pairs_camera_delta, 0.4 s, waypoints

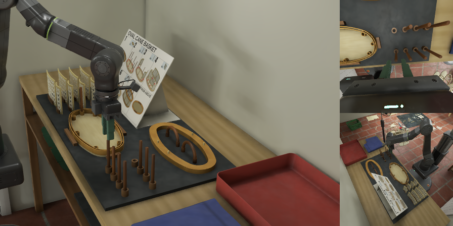R -189 62 1386, -4 90 44, 46 41 -79, 28. Base. Camera 824, 4 -90 -44

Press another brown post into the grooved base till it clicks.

position x=-1 y=+13 z=+8 rotation rx=+0.0 ry=+0.0 rz=-0.1 | base forward=+0 left=+0 turn_left=+0.0
